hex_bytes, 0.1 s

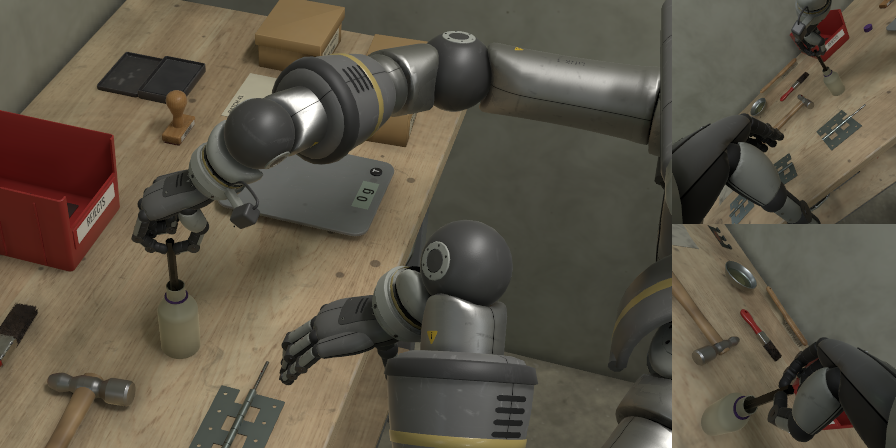R -168 854 945, -5 100 8, -100 -5 2, 0, tips 15 30 91, 16 46 92, 5 38 53, -8 36 47, -19 35 43. L 31 779 698, 0 100 0, 95 0 -30, 81, tips 13 10 103, 18 -89 104, 3 -90 105, -11 -90 102, -24 -88 86. Camera 1007, 2 65 76, 100 -3 0

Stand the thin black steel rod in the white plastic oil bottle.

7FF7FC810800800800FFF800800800800800800800800800800800800800800800800800800800800800000800800800800800800800800800800800800800800800
